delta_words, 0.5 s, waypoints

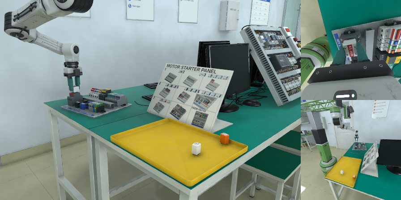R -449 302 1378, 0 100 0, 61 0 80, 35. Base. Camera 418, 0 26 96, 100 0 0

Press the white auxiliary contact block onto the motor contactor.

R left 2 down 12 close 35 B500500500
